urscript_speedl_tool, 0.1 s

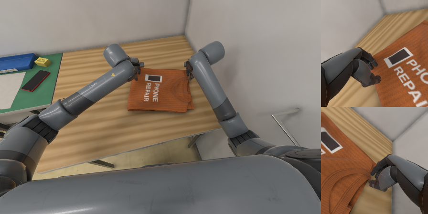R 163 500 490, 0 100 -7, -10 7 99, 15, tips 16 31 124, 25 63 125, 6 63 125, -14 63 121. L -129 496 491, 6 100 -2, -5 -1 -100, 30, tips 17 -24 123, 26 -70 125, 6 -70 125, -15 -70 120. Base. Camera 564, 0 86 51, 100 0 0

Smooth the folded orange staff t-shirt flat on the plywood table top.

speedl(in_tool([-0.017, 0.168, -0.005, 0.00, 0.00, 0.00]), a=5) # right
rq_move(213) # right
set_thumb([0.000, 0.000, 0.000]) # right
set_index([0.000, 0.000, 0.000]) # right
set_middle([0.000, 0.000, 0.000]) # right
set_ring([0.000, 0.000, 0.000]) # right
speedl(in_tool([0.016, -0.120, -0.008, 0.00, 0.00, 0.00]), a=5) # left
rq_move(174) # left
set_thumb([0.000, 0.000, 0.000]) # left
set_index([0.000, 0.000, 0.000]) # left
set_middle([0.000, 0.000, 0.000]) # left
set_ring([0.000, 0.000, 0.000]) # left
set_base([0.000, 0.000, 0.00])
